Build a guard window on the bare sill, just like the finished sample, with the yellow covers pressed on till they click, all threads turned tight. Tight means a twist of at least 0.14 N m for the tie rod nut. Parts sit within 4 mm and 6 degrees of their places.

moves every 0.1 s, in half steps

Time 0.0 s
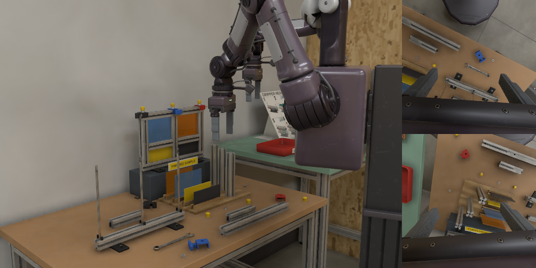C510 R554546701500600500460500408110e618472660 L517563587500600500460500408110e537460514

R501498497 L501498497
R501494497 L501496497
R501486497e496488501 L501488497e498490505
R502474495e497476503 L501476497e498476505
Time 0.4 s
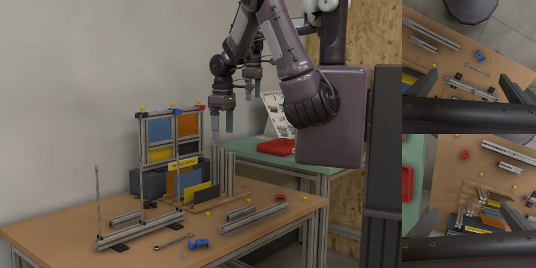C510 R554544701500600500460500408110e618471660 L517561587500600500460500408110e537459514

R502464495e497466503 L503464497e498464505
R501456497e494458500 L502456495e499460503
R501446497e490454497 L501446496e502458499
R501448496e490456497 L501448497e503458501
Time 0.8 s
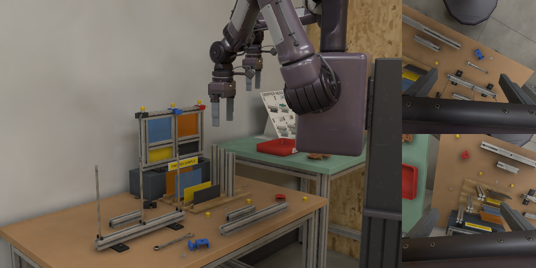C510 R554534701500600500460500408110e618462659 L517550587500600500460500408110e537451514

R501454496e494458500 L501456497e499460504
R501458497e494460502 L501460497e498460505
R501460497e494460502 L501460497e498460505
R503458497e494460502 L501458497e499460504
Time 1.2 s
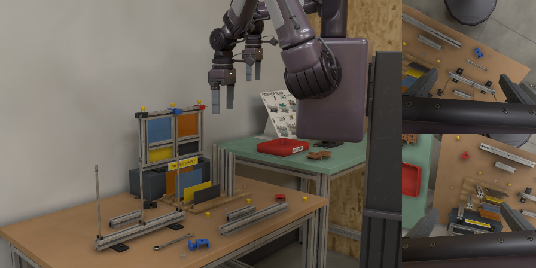C510 R554524701500600500460500408110e618453659 L517541587500600500460500408110e537441514

R503456497e494460500 L501458496e499460504
R501458496e494460502 L501460496e498462505
R501460496e494462502 L501462497e496462506
R501460497e494462502 L501462497e498462505
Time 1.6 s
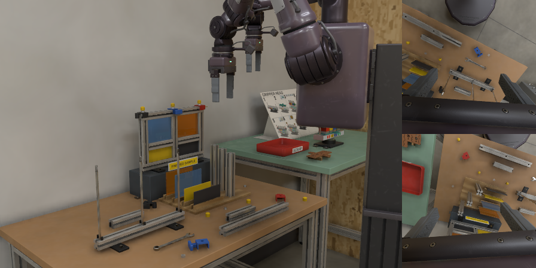C510 R554515701500600500460500408110e618444659 L517532587500600500460500408110e537432514

R501458497e494460502 L501458497e499462504
R503458497e494460500 L501458497e499460503
R502458495e496460501 L501460497e498462505
R502458495e494462502 L502460495e498462505
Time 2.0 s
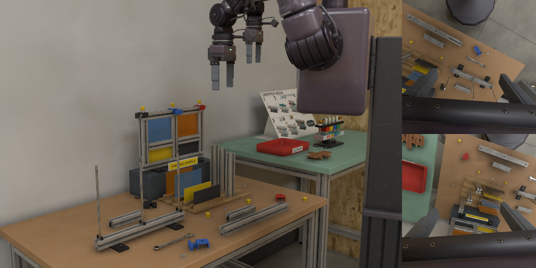C510 R554506701500600500460500408110e618435659 L517523587500600500460500408110e537423514

R501460496e494462502 L502460495e498462505
R501468497e496464506 L501466497e494462508
R501478497e496472508 L501480497e493470511
L501492497
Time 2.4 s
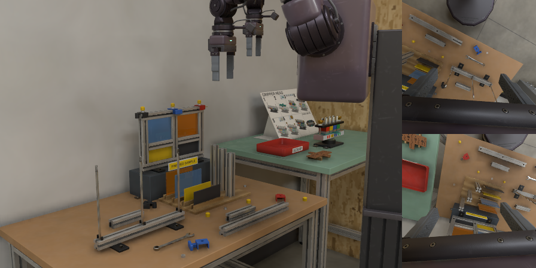C510 R554501701500600500460500408110e618427660 L517517587500600500460500408110e537415514

hold
hold
hold
hold
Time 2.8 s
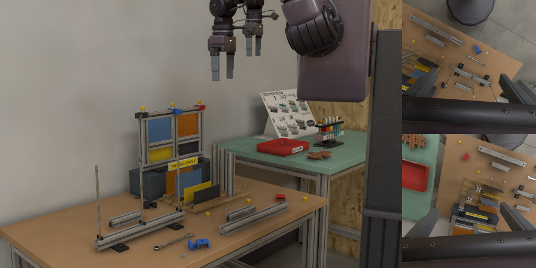C510 R554501701500600500460500408110e618427660 L517517587500600500460500408110e537415515

R502496495
B504503499
B511508497
B519513495
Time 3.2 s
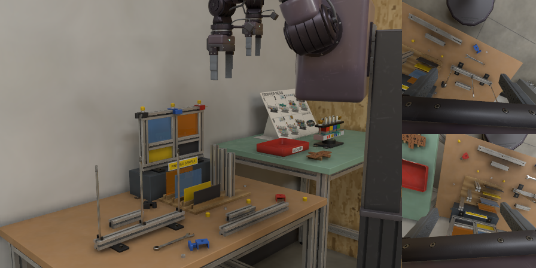C510 R552500701499600500460500408110e616427659 L515517587500600500459500409110e534415514

B527518493
B534523491
L494500496 B540528489
B544530488
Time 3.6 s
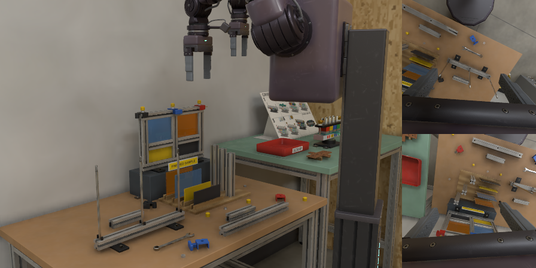C510 R536501699500600500457500410110e601427656 L495518586500600500457500410110e516415513

B546531488
B547532488
B546532488
B544530488
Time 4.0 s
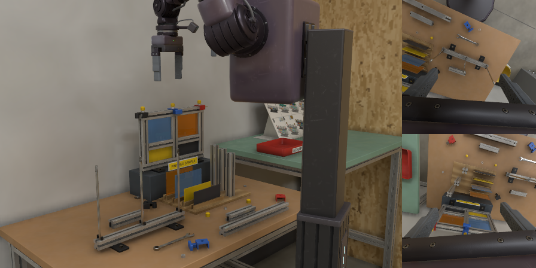C510 R517501697500600500454500411110e581427651 L472517586500600500453500412110e490415512

B541528489
B537525490
B530520492
B523515494
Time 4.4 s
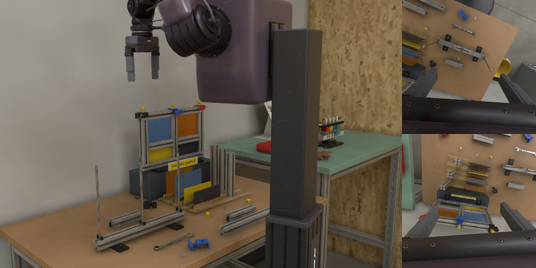C510 R503501696500600500452500413110e565427648 L456518586500600500451500413110e469415512

B515510496
B506505498
hold
hold
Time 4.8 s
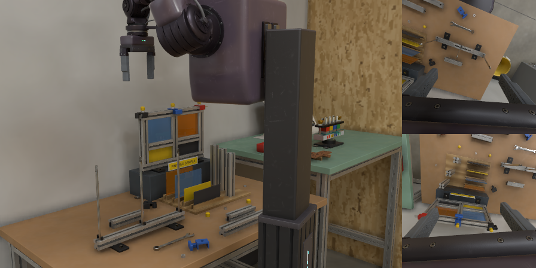C510 R501501696500600500451500413110e561427648 L452517586500600500450500413110e464415512

hold
hold
hold
hold
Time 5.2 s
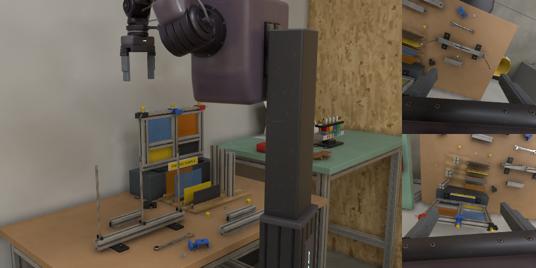C510 R501501696500600500451500413110e560427648 L452517586500600500450500413110e464415512

hold
hold
hold
R503498497500500500460 L493506479500480500500e471512491
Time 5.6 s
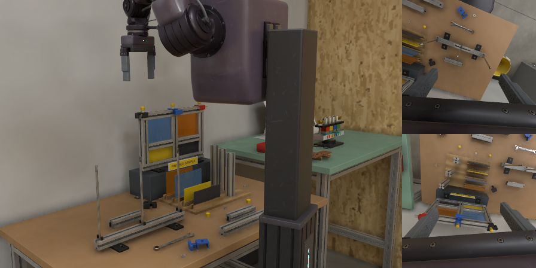C510 R501501696500600500451500413110e561427648 L452517586500600500452500412110e464415512

R499498496500500500460 L480514460500456500500e442524474
R496498495500500500460 L469522441500436500500e419540456
R498498494500500500460 L462526428500422500500e413554444
R500498494502500499460 L460528423500416500500e432550439
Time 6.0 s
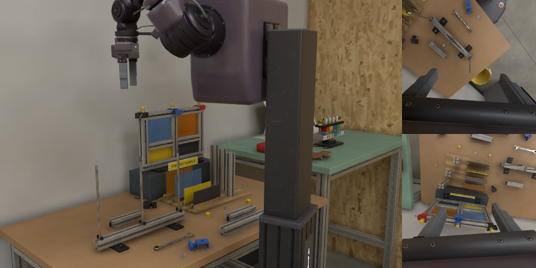C510 R500501696500600500451500413073e560427648 L445523573501600500503500400110e448423501

R502496495502500499470 L465528423501414502500e445550439
L467528425501414502500e457548439
L466528425498414501500e470546438
L464528426498414501500e469556437
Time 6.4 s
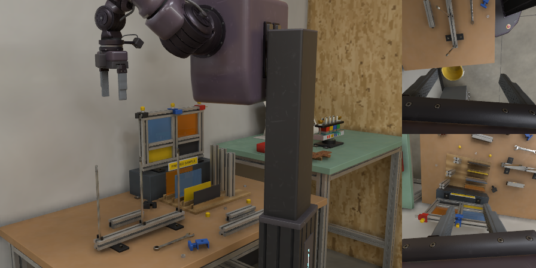C510 R501500696500600500451500413050e561427648 L437529556500600500564500423110e439434486

L461528425500414500500
R499498496500500500500 L460528423500414500500
L462528422498414501500
L465528423498414501500e507542440
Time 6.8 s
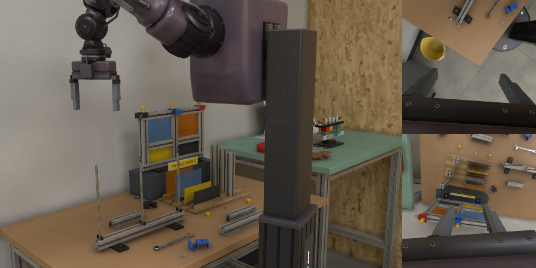C510 R500500695500600500451500413050e560427648 L428536540500600500598500480110e436447470

L466528425500416500500e511544441
L465526430499420503500
L467524435499426503500
L474518450500442500500
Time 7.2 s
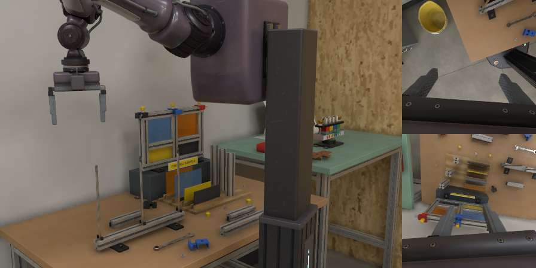C510 R501500695500600500451500413050e560427648 L421542525500600500592500539110e439458457

L484512465500460500500
L494506483498480501500
hold
L502498499
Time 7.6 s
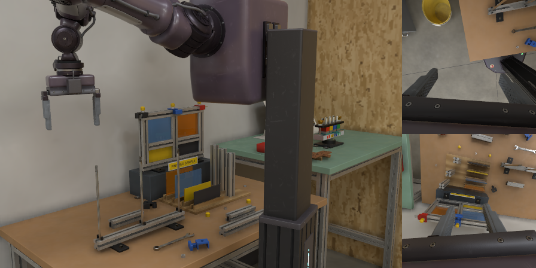C510 R501500695500600500451500413050e560427648 L419543522501600500586500551110e440461453

hold
hold
hold
R502498495 L503498497
R504498494
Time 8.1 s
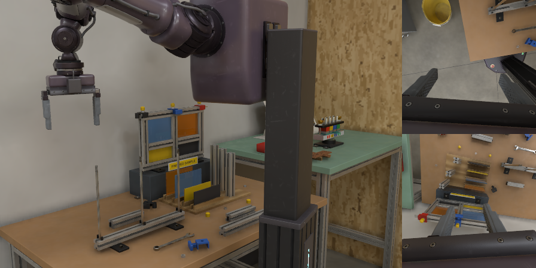C510 R501500695500600500451500413050e561427648 L419543522501600499586500550110e440461453

L503498497
hold
hold
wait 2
R509500501
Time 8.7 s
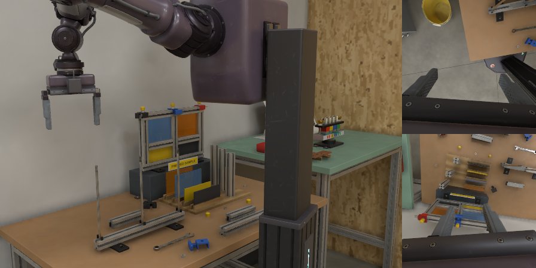C510 R501500695500600500451500413050e561427648 L419543522501600499587500550110e441462453

R520502508501500502500
R531506515
R541510520501498502500
R551516525501496502500
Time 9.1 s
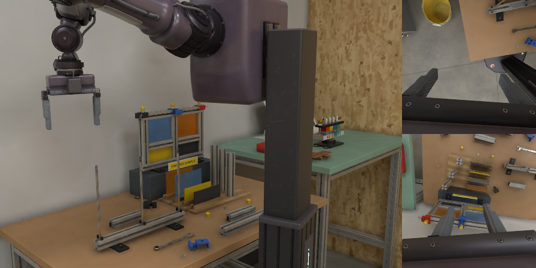C510 R507502698499600500451500413050e565428648 L419543522501600499587500550110e441462453

R560524526501496502500 L502498499
R566530526499496504500e537516502
R572538524499494504500e540520501
R577548520499492503500e544528504
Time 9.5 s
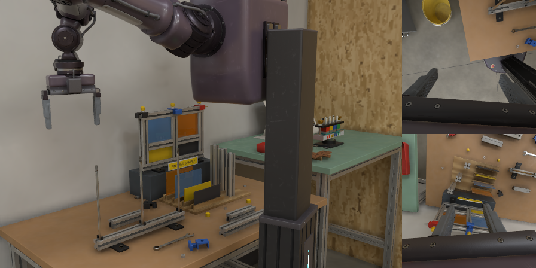C510 R521509704496600500455498411050e575433649 L419543522501600499587500550110e441462453

R577558515497490503500e547536507
R575570510497488503500e548542509
R570580505498484505500e548548509
R562586502498482505500e544552510
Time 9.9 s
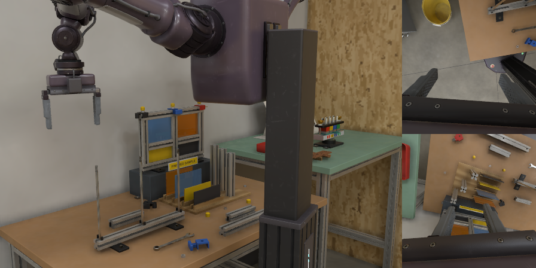C510 R535522707493600497462495408050e586442650 L419543522501600500587500550110e441462453

R554592496498480505500e541560513
R542598492498476505500e534562513
R532602489499472504500e527564516
R521602486501470504500e522566516
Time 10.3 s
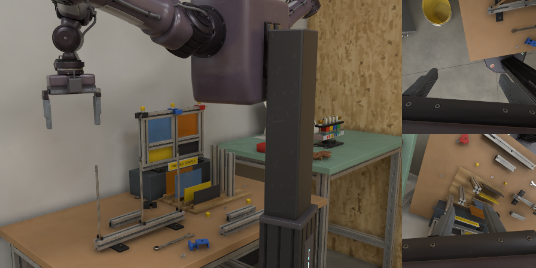C510 R546547707490599493482491402050e594456653 L419543522501600499587500550110e441462453

R507600483503468503500e513566519
R495598479503464501500e508566518
R487592475503462501500e497564522
R479586476504462501500e494556519
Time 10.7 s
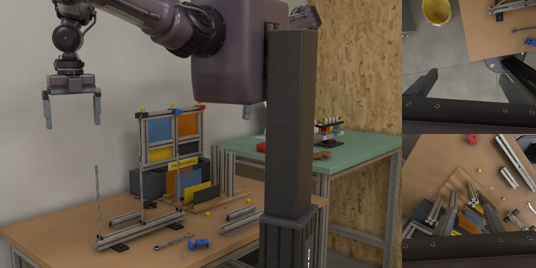C510 R546570703490599491510492401050e596470657 L419543522501600499587500550110e441462453

R474576475506462498500e486548522 Le501494502
R472568476506462498500e482544521
R470558481506462498500e478538522
R471550483506462498500e474534522
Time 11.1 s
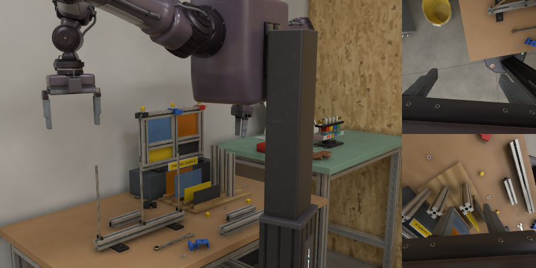C510 R539585699494600492539495408050e592480661 L419543522501600499587500550110e441461453

R472542486508464497500e475526519
R477534489508468497500e476520517
R480526490508472497500e477514514
R481518494508476497500e479512512
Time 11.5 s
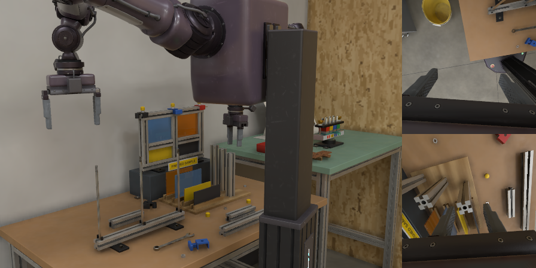C510 R533594697498600496561499421050e588484664 L419543522501600499587500550110e441461453

R486514496505480496500e481510511
R489510498504486499500e484508508
R493506498504490499500e489504506
hold
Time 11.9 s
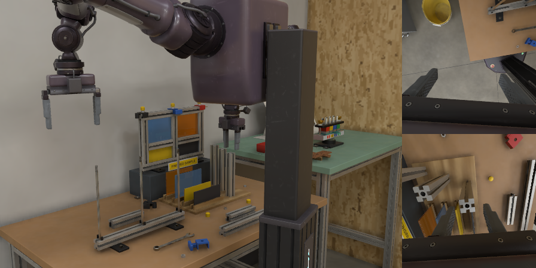C510 R530597696500600500570500429050e585486666 L419543522501600499587500550110e441461453

hold
R501502497500500500500
R497522499500498500500
R496542499
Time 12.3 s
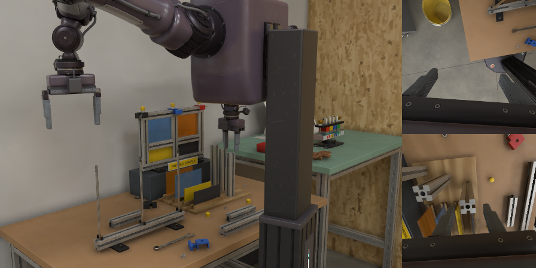C510 R530599696500600500571500430050e583486667 L419543522501600499587500550110e441461453

R497546499500498500500
R499538498
R501520497
hold
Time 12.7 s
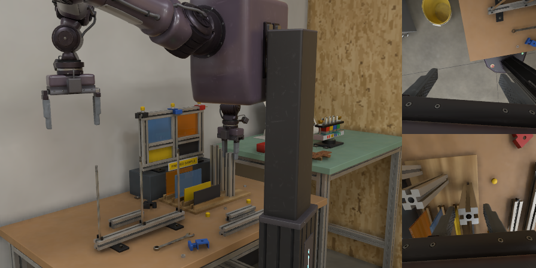C510 R530607697500600499572499430050e579489669 L419543522501600499587500550110e441461453

hold
R501498497503500501460
R501498497502500499460
R501500497500500500460
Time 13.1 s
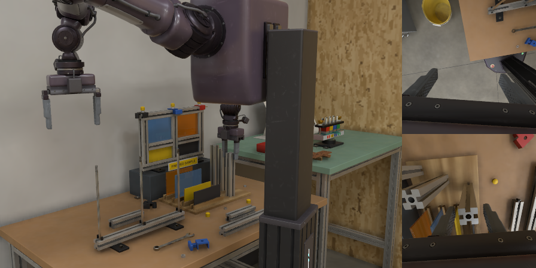C510 R530607696500600500572500430050e580489669 L419543522501600499587500550110e441461453

hold
R502498499500500500460
hold
hold
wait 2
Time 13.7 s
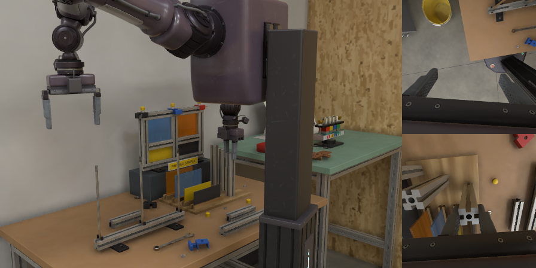C510 R530607697500600500572500430030e579489669 L419543522501600499587500550110e441461453

hold
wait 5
R501472497
R499442496
R487416481
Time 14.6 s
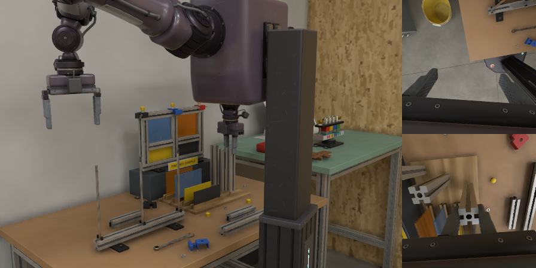C510 R529599696500600500571500430030e582487667 L419543522501600499587500550110e441461453

R472400463
R454402442
R440414425
R434420421
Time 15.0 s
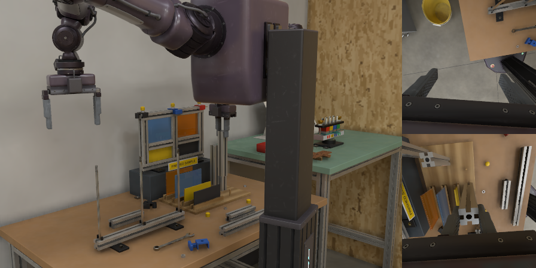C510 R519579683500600501572500430030e586484665 L419543522501600499587500550110e441461453

R438424424498500501500
R458448447
R482476472
R492488484
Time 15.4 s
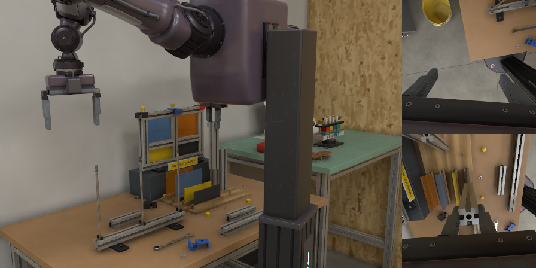C510 R511570674500600500572500430030e583485667 L419543522501600499587500550110e441461453

R494488487
R494486487
R491486486
R490488484
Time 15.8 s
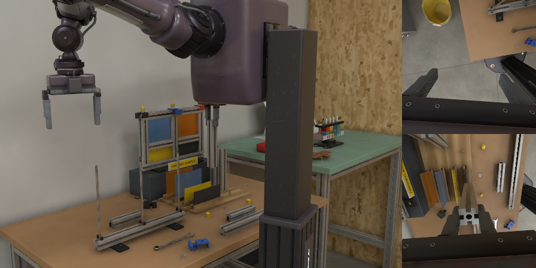C510 R509568671500600500572500430030e581485668 L419543522501600499587500550110e441461453

R491488486
R492486488e489500506
R491486486e489500506
R493488486e489500506
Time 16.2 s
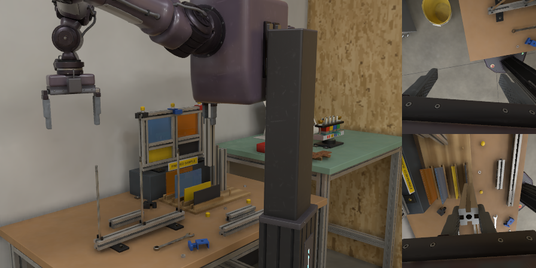C510 R507566669500600500572500430030e580485669 L419543522501600499587500550110e441461453

R494488487e486478507 Le499496503
R494486487e485478505
R492482488e484478503
R487472481e477470508 Le499498503
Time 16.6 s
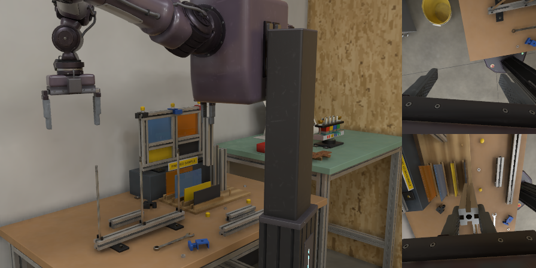C510 R506564667500600500572500430030e578483669 L419543522501600499587500550110e441461453

R465446455e454448514
R443420429e430426518
R438416420
R437420416
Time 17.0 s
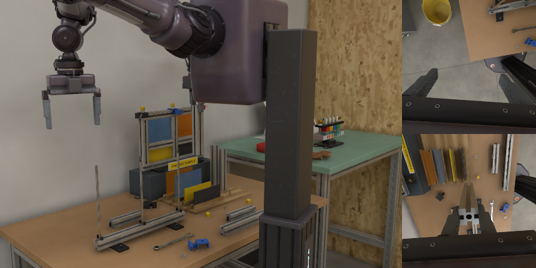C510 R494549652500600500571500430030e565470672 L419543522501600499587500550110e441461453

R439424422e416416491
R446434430e426418481
R455454437e434428474
R463474447e443448477
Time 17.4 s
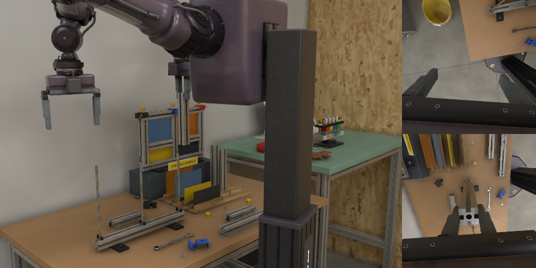C510 R483537638500600501571500430030e549453669 L419543522501600499587500550110e441461453

R470492462e452472485
R480504473e463488492
R491504486
hold
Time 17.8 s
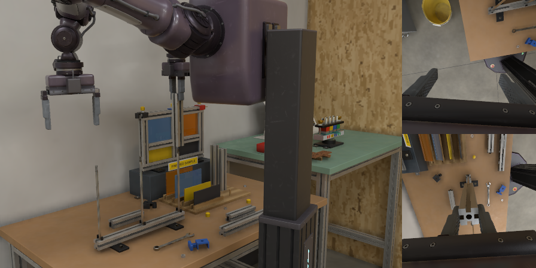C510 R478538633500600500571500430030e542449666 L419543522501600499587500550110e441461453

hold
hold
hold
R501498497
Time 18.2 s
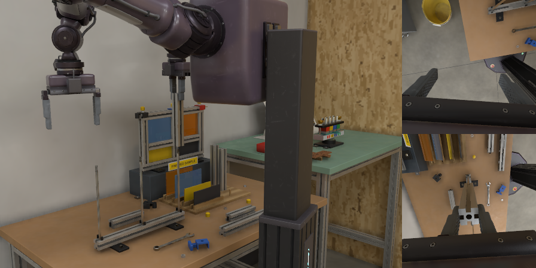C510 R479538633500600500572500430030e542449667 L419543522501600500587500550110e441461453

R502498499
R503498501
hold
hold
hold
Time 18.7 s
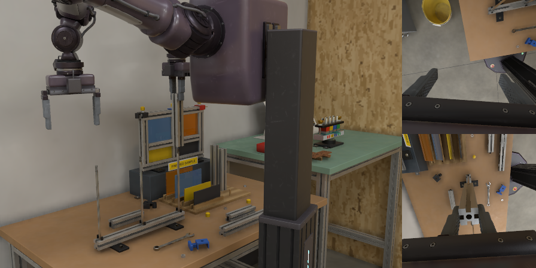C510 R479538633500600500572500430030e542449667 L419543522501600499587500550110e441461453

R500500500
R499500503
R499500504500498500500
R501502502
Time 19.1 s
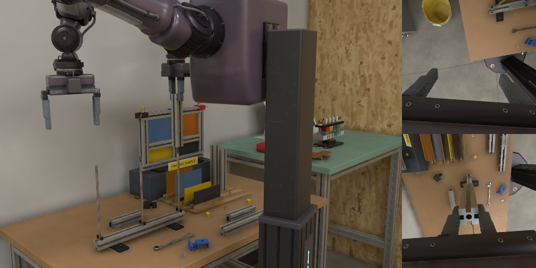C510 R478538634500600500572500431030e542450667 L419543522501600500587500550110e441461453

R501504502
R503504501
R502508499
R504510499
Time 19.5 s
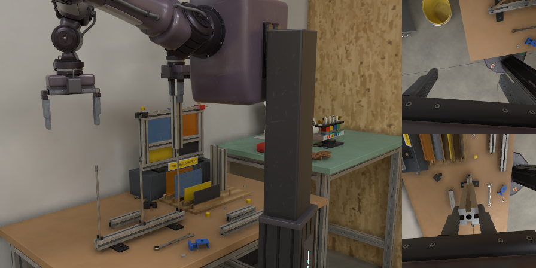C510 R478540634500600500572500431030e541450667 L419543522501600499587500550110e441461453

R504508499
hold
hold
R504504501
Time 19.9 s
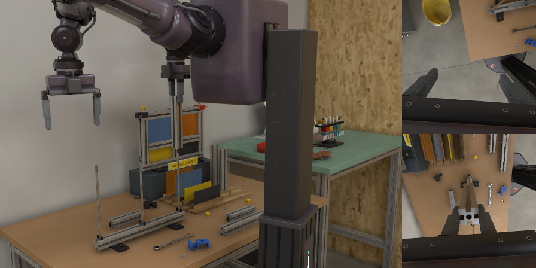C510 R478540634500600501572500431030e541450667 L419543521501600500587500550110e441461453

R504502501
R508500497
R511500496
R509502497
